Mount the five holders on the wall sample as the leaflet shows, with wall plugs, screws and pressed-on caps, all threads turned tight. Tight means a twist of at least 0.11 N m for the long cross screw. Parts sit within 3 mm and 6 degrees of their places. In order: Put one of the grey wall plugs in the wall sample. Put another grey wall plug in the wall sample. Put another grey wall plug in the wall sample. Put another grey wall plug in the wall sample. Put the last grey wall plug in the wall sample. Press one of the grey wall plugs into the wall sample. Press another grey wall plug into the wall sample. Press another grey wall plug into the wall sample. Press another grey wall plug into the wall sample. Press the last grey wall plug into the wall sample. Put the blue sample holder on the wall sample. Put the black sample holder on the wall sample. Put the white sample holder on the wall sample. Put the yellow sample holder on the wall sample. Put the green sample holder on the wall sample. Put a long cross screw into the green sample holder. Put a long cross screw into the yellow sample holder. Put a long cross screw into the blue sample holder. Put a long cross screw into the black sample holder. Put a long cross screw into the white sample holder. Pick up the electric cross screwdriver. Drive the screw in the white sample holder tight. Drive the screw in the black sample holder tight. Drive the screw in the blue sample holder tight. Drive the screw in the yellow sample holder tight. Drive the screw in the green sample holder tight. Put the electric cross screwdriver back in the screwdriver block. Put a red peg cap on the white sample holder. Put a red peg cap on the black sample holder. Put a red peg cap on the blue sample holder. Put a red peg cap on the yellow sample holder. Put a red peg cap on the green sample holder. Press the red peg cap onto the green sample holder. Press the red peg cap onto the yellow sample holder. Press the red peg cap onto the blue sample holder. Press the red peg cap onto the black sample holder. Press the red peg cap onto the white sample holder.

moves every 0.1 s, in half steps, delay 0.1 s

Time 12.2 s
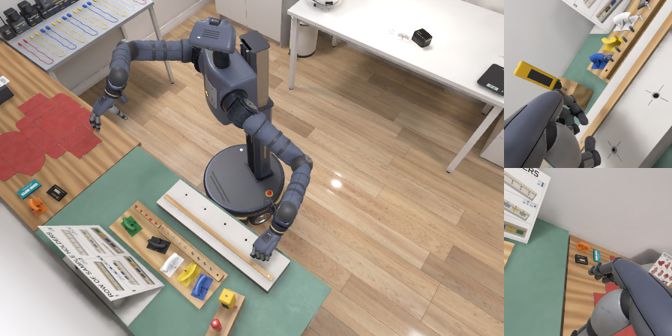C557 R347775486500600500411500454096t515488623i521606624m504606625r487607622l472604602e355754573 L492833364505598479584507554008t517470607i518436608m506457574r490460566l479461559e541815452

L374506479500514494500e470460437
L372512481500516494500e462456433
L374516479498516494500e456450433
L380522481498514494500e452440435
L394530483500512496500
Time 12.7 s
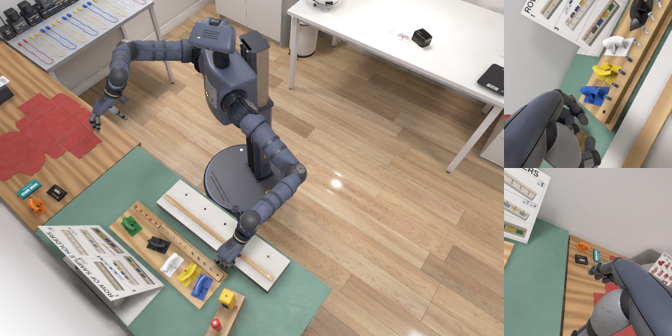C557 R347775486500600500411500454096t515488623i521606624m504606625r487607622l472604602e355754573 L458836358509597478591501541008t517470607i518436608m506457574r490460566l479461559e530801433

L428544488
L462550493498504500500
L486532498
hold
L500500500
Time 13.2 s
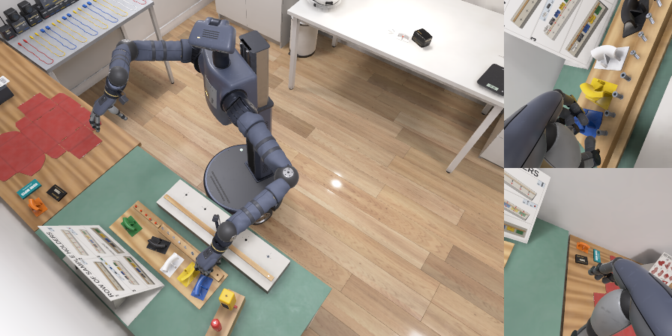C557 R347775486500600500411500454096t515488623i521606624m504606625r487607622l472604602e355754573 L447845356510597477593499538008t517470607i518436608m506457574r490460566l479461559e524793428

L500500500
L500502500
L500514500
L500528500
L500534500
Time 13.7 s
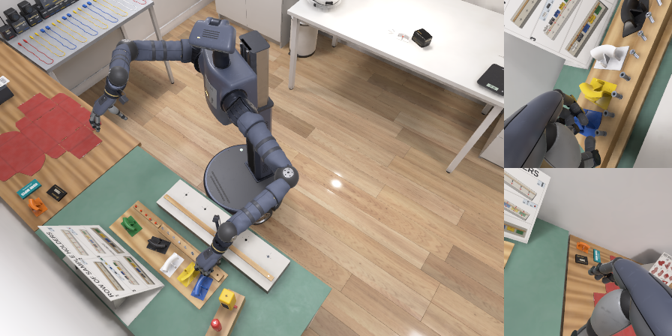C557 R347775486500600500411500454096t515488623i521606624m504606625r487607622l472604602e355754573 L447848356509597477593500538008t517470607i518436608m506457574r490460566l479461559e524793427

L500530500
L500518500
hold
L500500502
hold
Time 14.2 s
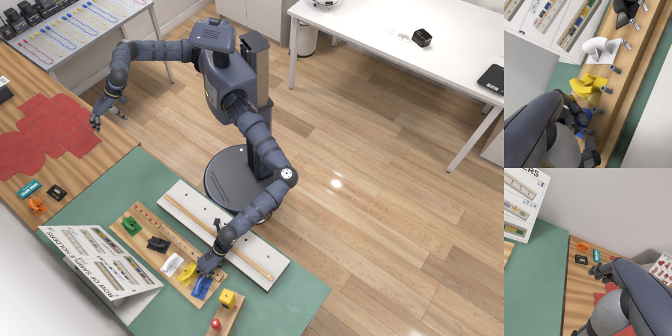C557 R347775486500600500411500454096t515488623i521606624m504606625r487607622l472604602e355754573 L447853356509597477593500538008t517470607i518436608m506457574r490460566l479461559e523793427

Lt500496500i500504500
L500500500t500495500i501505500
Li501505500
Li501505500
Li500505500
Lt500499500i500505500
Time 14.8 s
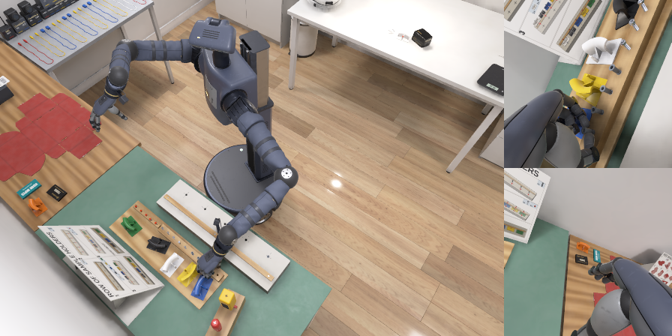C557 R347775486500600500411500454096t515488623i521606624m504606625r487607622l472604602e355754573 L447853356509597477593500538000t517465607i519442608m506457574r490460566l479461559e523793427

Lt500498500i500505500
Lt500501499i500501499
Lt501499498i501502498m500500499r500500499l500500499
Lt501498498i501502498m500500497r500500497l500500497
Lt500496498i500503498
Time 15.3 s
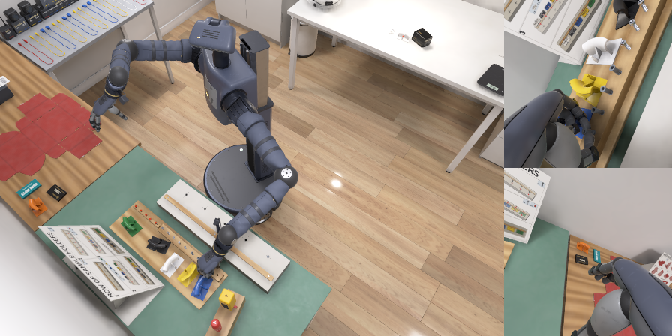C557 R347775486500600500411500454096t515488623i521606624m504606625r487607622l472604602e355754573 L447853356509597477593500538000t518465606i519446607m506457573r490460565l479461559e523793427

L500494500i500503499m500500497r500500497
L500488500t500497499m500500497r500500497l501499498
L500480502m500500497l501499498
L500474502m500500497r500500497l500499498
L500464500i501503499m500500497r500499498l500500498
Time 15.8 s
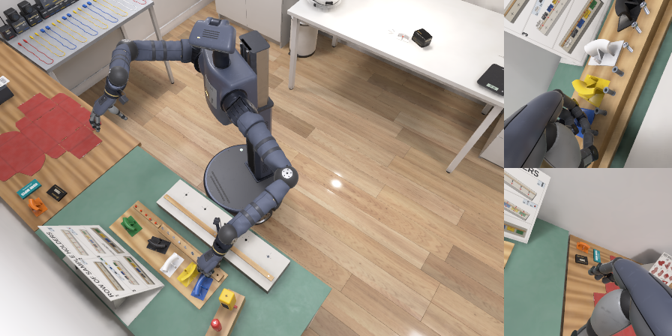C557 R347775486500600500411500454096t515488623i521606624m504606625r487607622l472604602e355754573 L447849356509597477593500538000t517464606i519446608m507457568r490460561l479460555e524794428

L500460500
L500474500
Lt501496499m500499499r499499499l500499499
hold
hold
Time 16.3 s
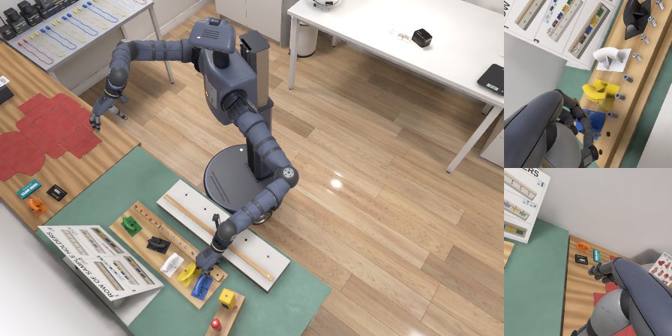C557 R347775486500600500411500454096t515488623i521606624m504606625r487607622l472604602e355754573 L447843356509597477593500538000t518464606i519446608m507456565r490458559l479459553e524794428

L510472510500498502500
L523446521500496502500e523522521
L551446541500490504500
L576456562500486506500
L596470574500482508500
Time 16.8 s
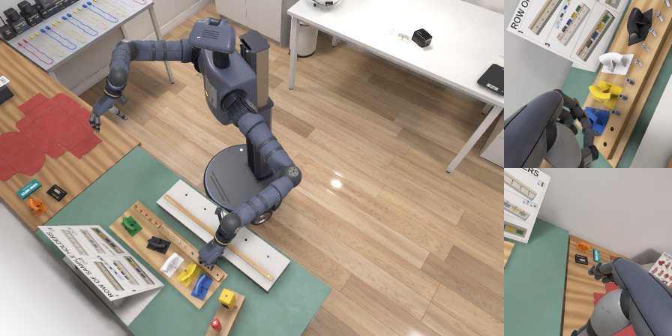C557 R347776486500600500411500454096t515488623i521606624m504606625r487607622l472604602e355754573 L457832365507597477590504544000t518464606i519446608m507456565r490458558l478459553e532805437

L602486579500480508500e558568595
L596506574500482506500
L584520568500486504500
L557536547500492504500
L531546527502496502500
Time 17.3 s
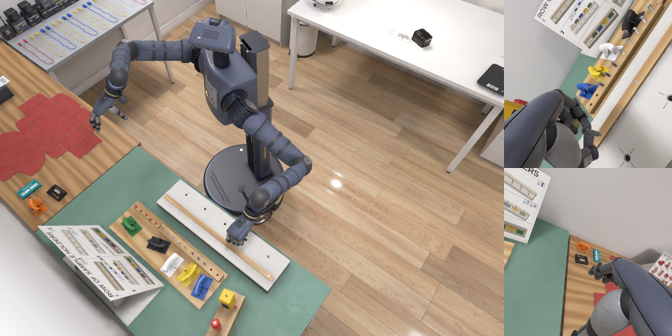C557 R347775486500600500411500454096t515488623i521606624m504606625r487607622l472604602e355754573 L479833382504597477582510556000t518464606i519446608m507456565r490458558l478459553e544821463

L514534512502498500500
L504514504
hold
hold
L500500500
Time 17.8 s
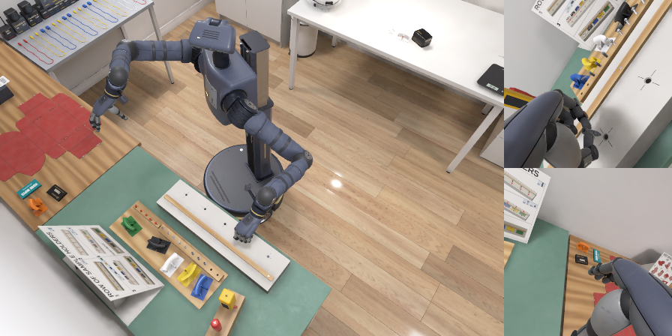C557 R347775486500600500411500454096t515488623i521606624m504606625r487607622l472604602e355754573 L482839384504597477582510557000t518464606i519446608m507456565r490458558l478459553e544823467

hold
L500502500
L500508500502500500500
L502516500t501497499i500504498
L502516500502500500500
L500512500
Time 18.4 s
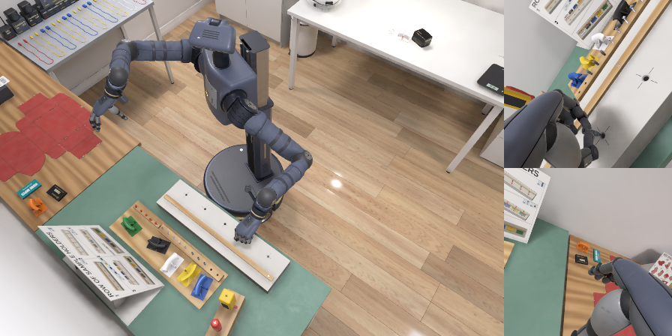C557 R347775486500600500411500454096t515488623i521606624m504606625r487607622l472604602e355755573 L482842384504598479582509557000t518464606i519446608m507456565r490458558l478459553e544824467

L500512500
L500514500
L500516500
L500518500
L500512500
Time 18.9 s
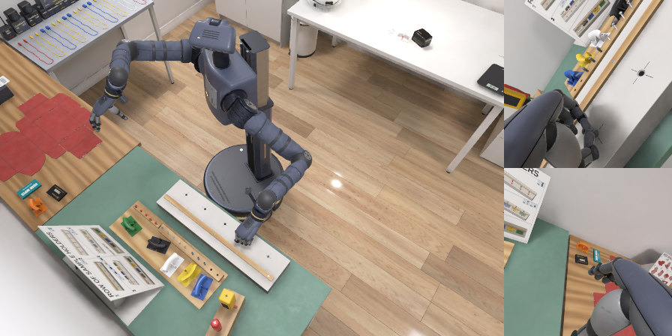C557 R347775486500600500411500454096t515488623i521606624m504606625r487607622l472604602e355755573 L482846384504598479582509557000t518464606i519446608m507456565r490458558l478459553e544825469

hold
hold
Lt500498499i500503498
Lt500499500i500501500
Lt500501500i500499500
Lt500502500i500498500
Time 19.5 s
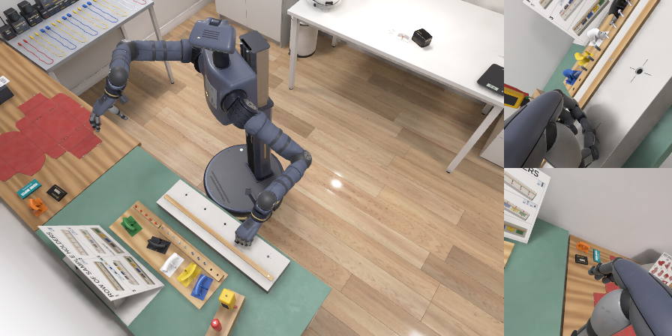C557 R347775486500600500411500454096t515488623i521606624m504606625r487607622l472604602e355755573 L482847384504598479582509557000t518465607i519446609m507456565r490458558l478459553e544825469

Lt500503500i500497500
Lt500505500i499496500
Lt500505501i499492500m500501504r500500502l500501502
Lt500502500m500500506l500501504
Lm500500506r501503504
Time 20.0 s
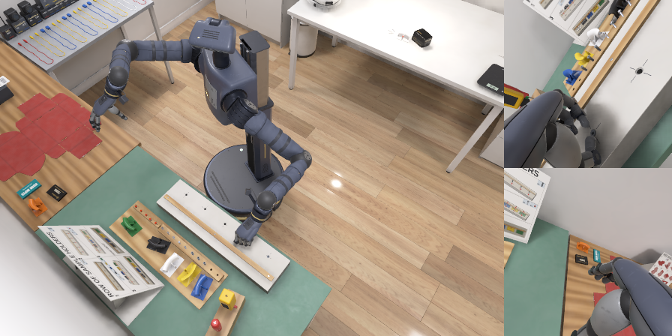C557 R347775486500600500411500454096t515488623i521606624m504606625r487607622l472604602e355755573 L482847384504598479582509557008t518471607i518438608m507456568r490458560l478460554e544825469

Lm500500505r500502504l500500503
L500498502
L500488502r500500502l500500502
L500476500m500500501r500500502
L500466500
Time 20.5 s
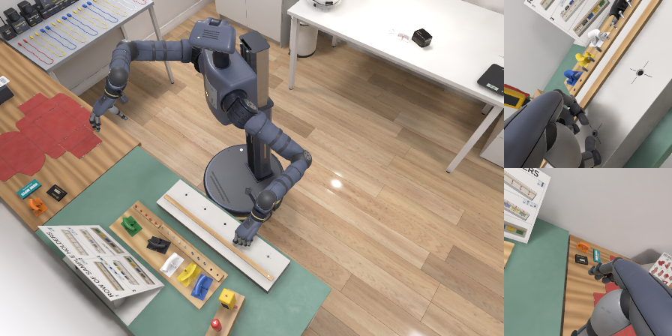C557 R347775486500600500411500454096t515488623i521606624m504606625r487607622l472604602e355755573 L482844384504598478582509557008t518470607i518436608m507456573r490461564l478460558e544824468

L502466500
L500478500r500499501l501501501
hold
hold
hold
L470492483496490500500
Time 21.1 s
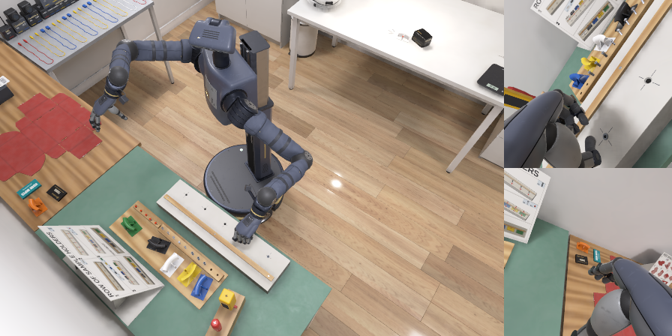C557 R347775486500600500411500454096t515488623i521606624m504606625r487607622l472604602e355755573 L482839384504598479582509557009t518470607i518436608m507456574r490460566l479461560e544823466

L439486464492476502500
L417480450486462506500
L403480446484452508500
L395482445494446504500
L397488447506444500500
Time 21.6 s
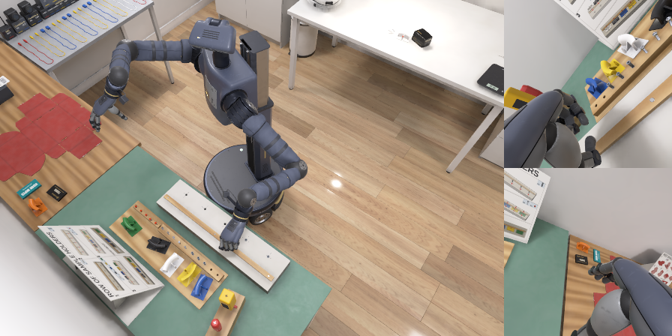C557 R347775486500600500411500454096t515488623i521606624m504606625r487607622l472604602e355754573 L463836373508596472559518578009t518470607i518436608m507456574r490460566l479461560e531820446

L425498460508458496500
L453508475510474494500e460428435
L464516485512480496500e467422447
L466516485512482496500e461434455
L470524485510482494500e451466465
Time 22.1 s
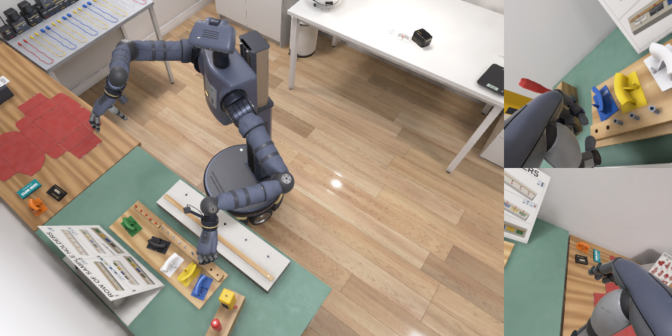C557 R347775486500600500411500454096t515488623i521606624m504606625r487607622l472604602e355754573 L446837364519597486532507595009t518470607i518436608m507456574r490460566l479461560e517800426

L476542485510482494500
L480546490508484496500
L488526498
hold
L502498502
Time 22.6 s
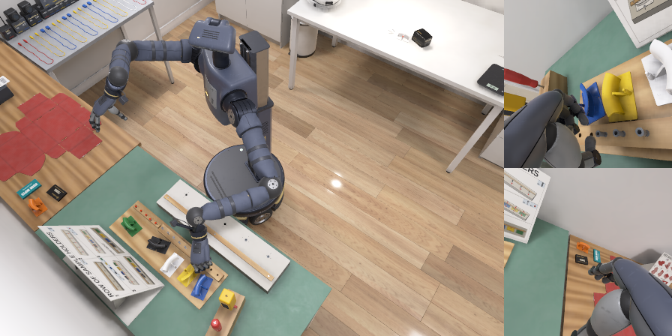C557 R347775486500600500411500454096t515488623i521606624m504606625r487607622l472604602e355754573 L442845362524597495520500598009t518470607i518436608m507456574r490460566l479461560e508804423

hold
hold
L500514500
L500528500
L500534500
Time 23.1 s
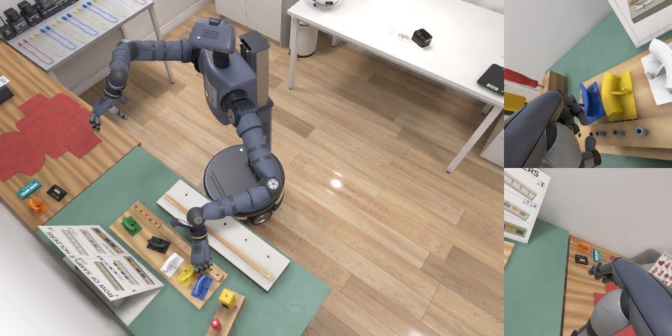C557 R347775486500600500411500454096t515488623i521606624m504606625r487607622l472604602e355754573 L442848362524597495520500598009t518470607i518436608m507456574r490460566l479461560e508805424

L500532500
L500520502
hold
hold
hold
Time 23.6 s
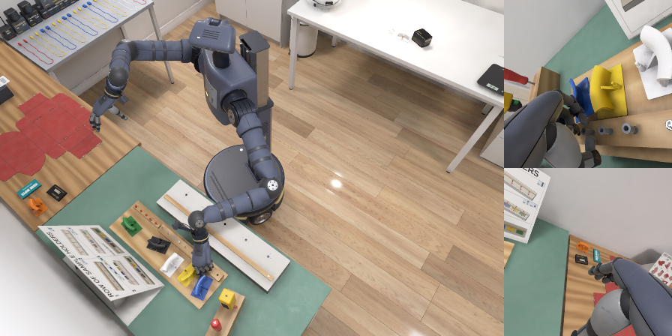C557 R347775486500600500411500454096t515488623i521606624m504606625r487607622l472604602e355754573 L442853362524597495520500598009t518470607i518436608m507456574r490460566l479461560e508807424

Lt500495500i501506500
hold
hold
Li500506500
Li500506500
L500500500t499499500
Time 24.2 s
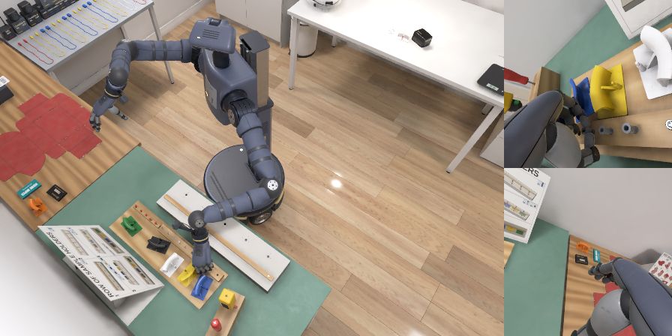C557 R347775486500600500411500454096t515488623i521606624m504606625r487607622l472604602e355754573 L442853362524597495520500598000t518465607i519445609m507456574r490460566l479461560e508807424

Lt500501499i501501499
Lt500498498i501502498m500500499r500500498l500500499
L500496500i501503497m500500497r500500497l500500497
L500490500t500496498i500504498l501500497
L500484500m500500497r500500497
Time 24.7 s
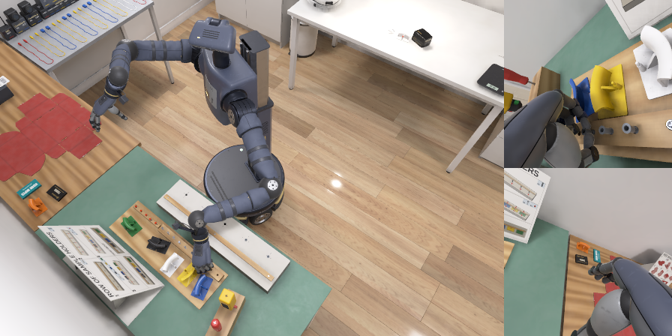C557 R347775486500600500411500454096t515488623i521606624m504606625r487607622l472604602e355754573 L442852362524597495520500598000t518465606i519446607m507456571r490460563l479461557e508807424

L500478502m500500497r500500497l501499498
L500468502m500500497l500500498
L500458500t501497499m500500497r500500497l500500498
L500466500m500500497r500499498l500499498
L500484500
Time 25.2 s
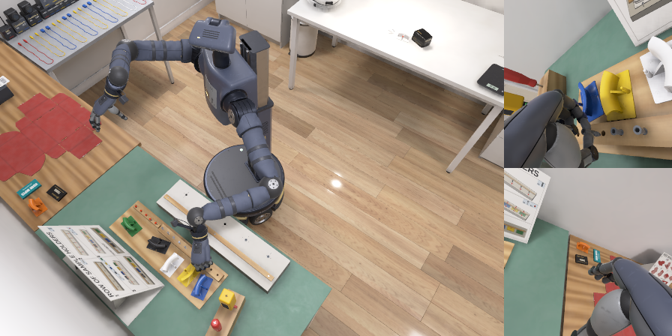C557 R347775486500600500411500454096t515488623i521606624m504606625r487607622l472604602e355754573 L442843362524597495520500598000t518465606i519446608m507456567r490460560l479460554e508804423

hold
Lr499499499
hold
L504482506500506500500
L510454518500518500500
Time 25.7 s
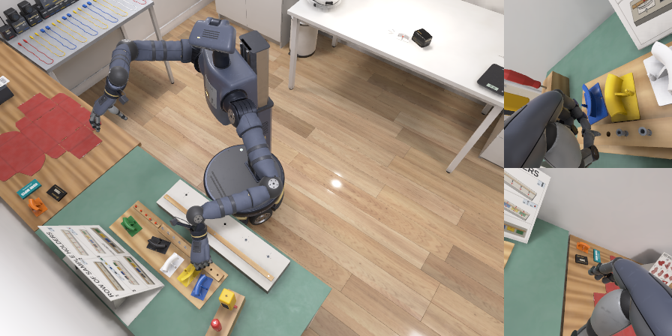C557 R347776486500600500411500454096t515488623i521606624m504606625r487607622l472604602e355754573 L442840363524597494523500597000t518465606i519446608m507456566r490459559l479459553e509802423

L509436528498526502500e544454505
L509446536498532502500e540504519
L515462538500536502500e529554531
L521468537500536500500e521568535
L523470543500540500500
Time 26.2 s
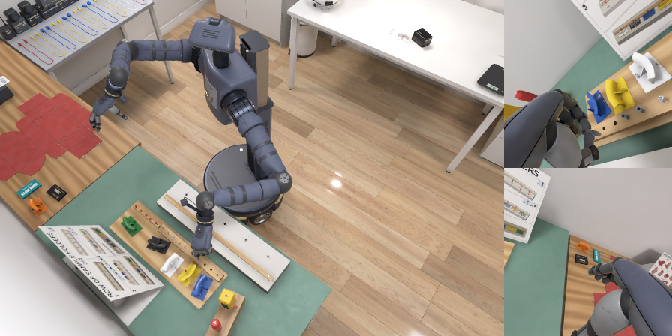C557 R347775486500600500411500454096t515488623i521606624m504606625r487607622l472604602e355754573 L445829371520597487550502586000t518465606i519447608m507456566r490459559l479459553e519806429

L528476561500552502500
L534484575500562504500
L538492579498568502500
L538508577500568502500
L536530577502568502500
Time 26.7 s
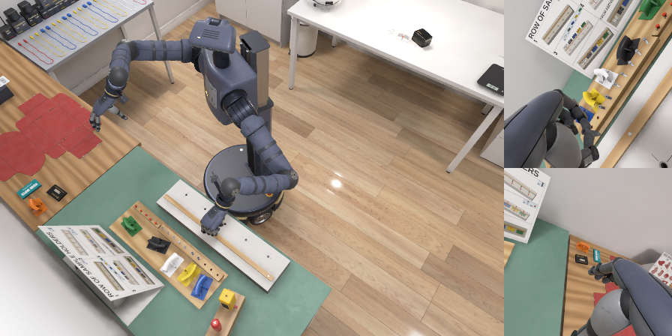C557 R347775486500600500411500454096t515488623i521606624m504606625r487607622l472604602e355754573 L455826393505597477592505539000t518465606i519447608m507456566r490459559l479459553e528824446

L532550571502562502500
L523566551502546502500
L513564530502530502500
L504538514
hold
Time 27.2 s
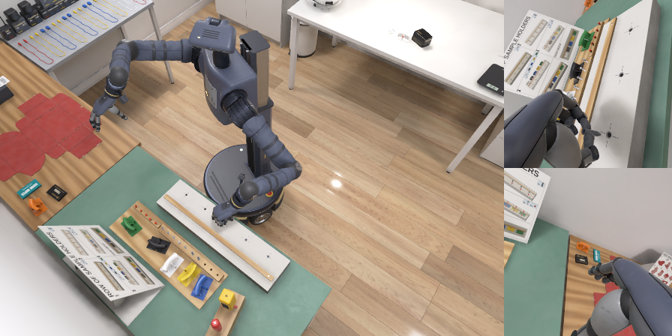C557 R347775486500600500411500454096t515488623i521606624m504606625r487607622l472604602e355754573 L459839403496597477599506509000t518465606i519447608m507456566r490459559l479459553e533833462

hold
hold
L500508500
L500516500
L500516500
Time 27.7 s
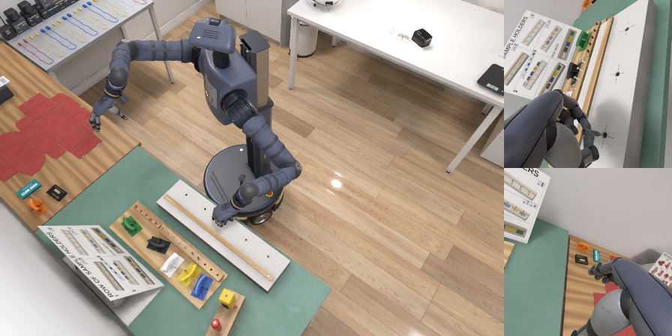C557 R347775486500600500411500454096t515488623i521606624m504606625r487607622l472604602e355754573 L459841402496597477599506509000t518465606i519447608m507456566r490459559l479459553e533833462

L500514500
L500514500
L500514502
L500516500
L500516500
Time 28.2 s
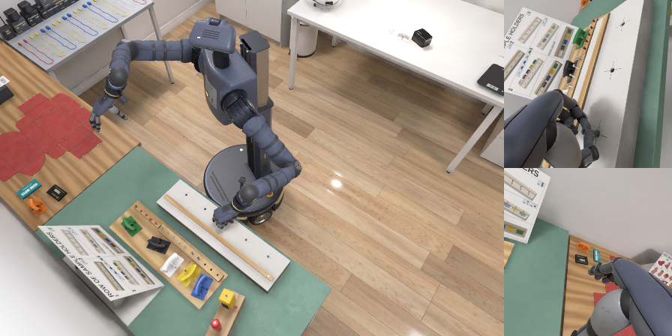C557 R347775486500600500411500454096t515488623i521606624m504606625r487607622l472604602e355754573 L459846402496597478599506509000t518465606i519447608m507456566r490459559l479459553e532835464

L500512500
hold
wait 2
Lt500499499i500502499
Lt500499500i500501500
Lt500502500i500498500
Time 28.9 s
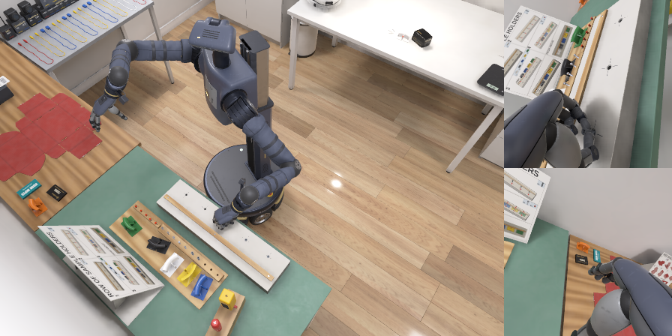C557 R347775486500600500411500454096t515488623i521606624m504606625r487607622l472604602e355754573 L459847402496597477599506509000t518465606i519446608m507456566r490459559l479459553e532835465

Lt500503501i500497500
Lt500504500i499496499
Lt500505500i499492500m500500502r500500502l500500501
Lt500502500i499493500m500500505r500501504
Lm499500506r500501504l500501502
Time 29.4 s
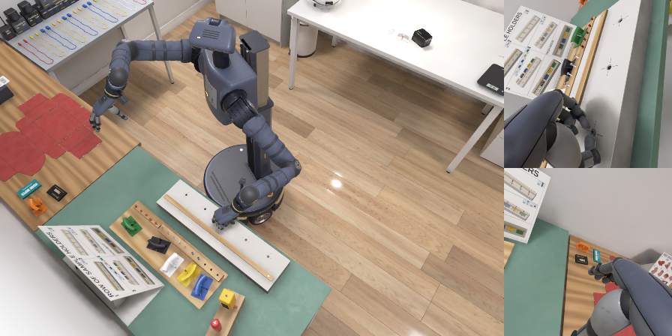C557 R347775486500600500411500454096t515488623i521606624m504606625r487607622l472604602e355754573 L459847402496597477599506509008t518471606i518438608m507456568r490459560l478459554e532835465

Lm499500505r500501505l501502503
Lm500500504r500501503l501502503
L500492502m500500502r500500502l501501503
L500482502r500500502
L500472500m500500501
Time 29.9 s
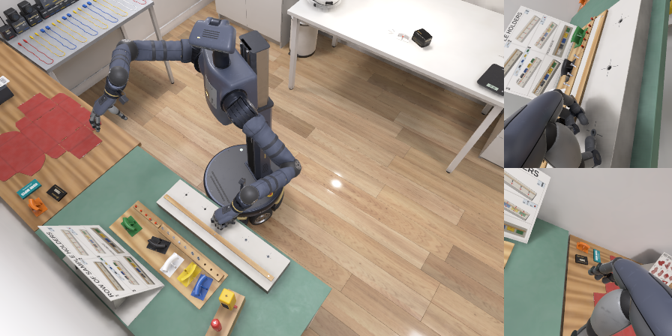C557 R347775486500600500411500454096t515488623i521606624m504606625r487607622l472604602e355754573 L459845403496597478599506509008t518470606i518436608m506457574r490460565l479461558e533834464

L500464498l500500501
L500468500
hold
hold
hold
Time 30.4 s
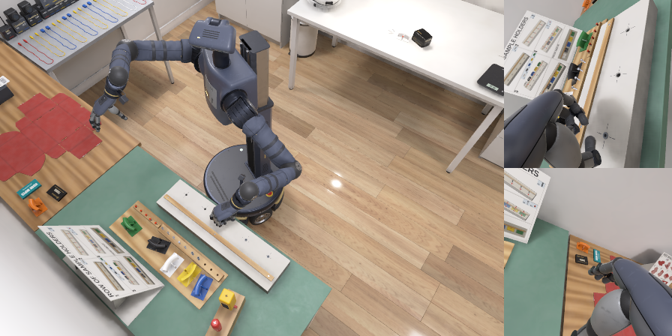C557 R347775486500600500411500454096t515488623i521606624m504606625r487607622l472604602e355754573 L459839403496597477599506509008t518470606i518436608m506457574r490460566l479461559e533833461

L494482490500502500500
L485466478500504500500
L463474451498506498500
L442490425498510496500
L430504406498514496500
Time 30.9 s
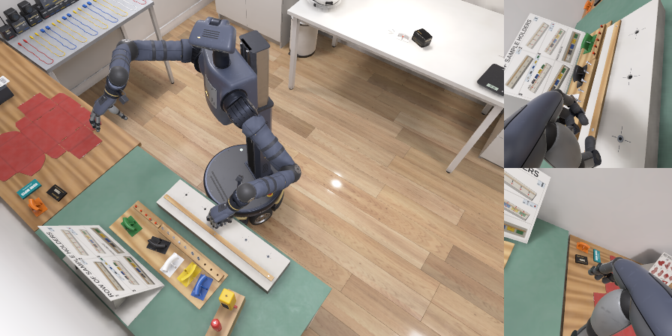C557 R347775486500600500411500454096t515488623i521606624m504606625r487607622l472604602e355754573 L453834395496597477600505505008t518470606i518436608m506457574r490460566l479461559e528825448

L426514400498514496500
L428524404498514496500
L436530414496512496500
L458536439496508498500
L477538467
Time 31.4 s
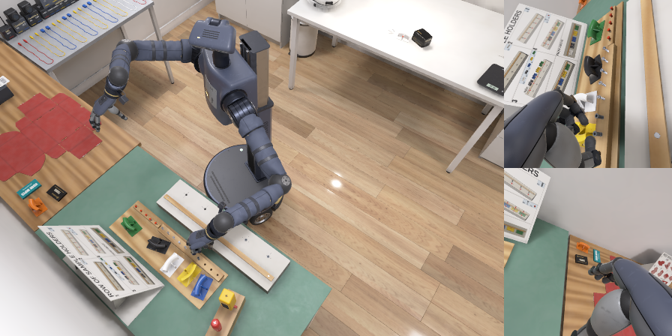C557 R347775486500600500411500454096t515488623i521606624m504606625r487607622l472604602e355754573 L435841369499597477600499493008t518470606i518436608m506457574r490460566l479461559e515810428

L490528488498502502500
L496512496
hold
hold
hold
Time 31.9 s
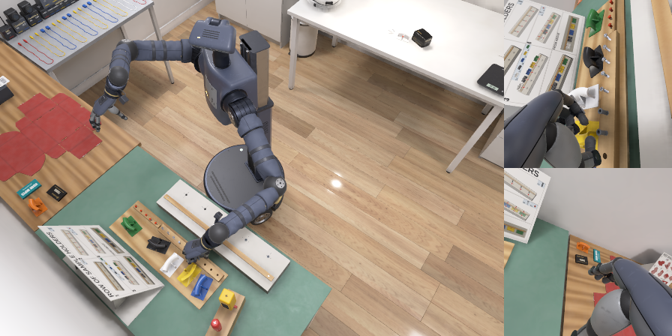C557 R347775486500600500411500454096t515488623i521606624m504606625r487607622l472604602e355754573 L433845367498597476600500492008t518470606i518436608m506457574r490460566l479461559e513811428

L500516502
L500530502
L500536500
L500532500e502506504
L500518500e502502502
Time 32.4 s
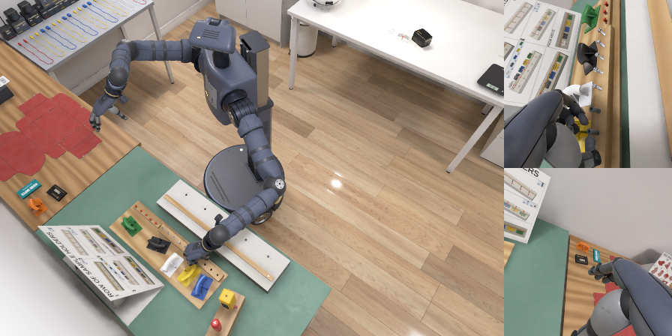C557 R347775486500600500411500454096t515488623i521606624m504606625r487607622l472604602e355754573 L433852367498597476600500492008t518470606i518436608m506457574r490460566l479461559e513813429

hold
hold
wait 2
L500500502t500495500i501505500
hold
Li501505500
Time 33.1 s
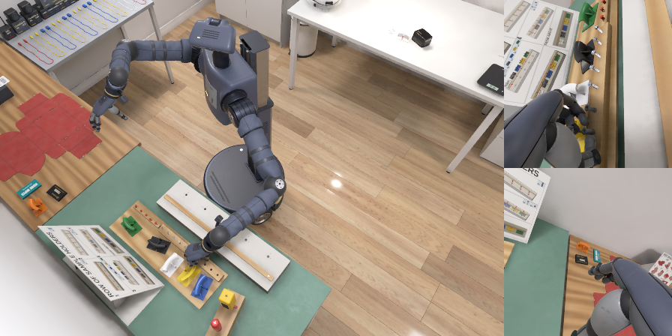C557 R347775486500600500411500454096t515488623i521606624m504606625r487607622l472604602e355754573 L433853367498597476600500492003t518467606i518440608m506457574r490460566l479461559e513814429

Li500505500
Li500505500
Lt499499500i500505500
Lt500497500i501505500
Lt500500499i500502499m500500499r500500499
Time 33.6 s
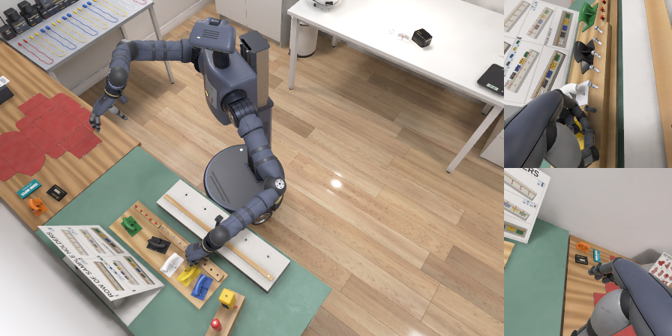C557 R347775486500600500411500454096t515488623i521606624m504606625r487607622l472604602e355754573 L433853367498597476600500492000t517465607i519445609m506457574r490460566l479461559e513814429

Lt501498497i501503497m500500497r500500497l501499498
hold
L500496500t500495498i501504498m500500497r500500497l501500497
L500490500m500500497r500500497l500500498
L500484500m500500497r500500497l500500498
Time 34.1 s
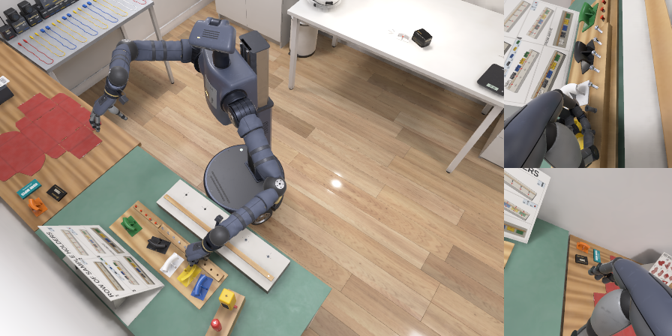C557 R347775486500600500411500454096t515488623i521606624m504606625r487607622l472604602e355754573 L433851367498597476600500492000t518464606i519446608m507457570r490460562l479461556e513813429

L500478500m500500497r500500497l500499498
L500468500m500500497l500499498
L500460502
L500466502t501497499m500499498r500499499l500499499
L500484500
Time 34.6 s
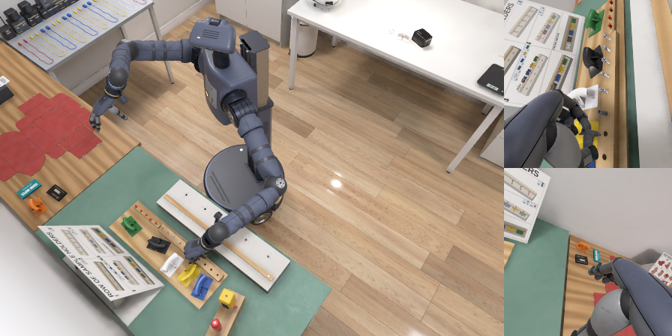C557 R347775486500600500411500454096t515488623i521606624m504606625r487607622l472604602e355754573 L433844367498597476600500492000t517464606i519446608m507456566r490460560l478460554e513810428

L500496500
Lr500499499
hold
L500486506
L502460518500502500500
L503444542500508502500
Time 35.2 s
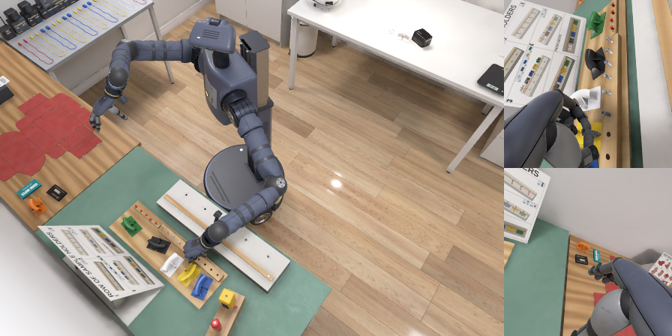C557 R347775486500600500411500454096t515488623i521606624m504606625r487607622l472604602e355754573 L433841368498597476600500492000t518464606i519446608m507456566r490459559l478459553e514808427

L506446572500514502500
L508458598502518504500
L509472614504522504500
L509484620504524504500
L509496624504526504500
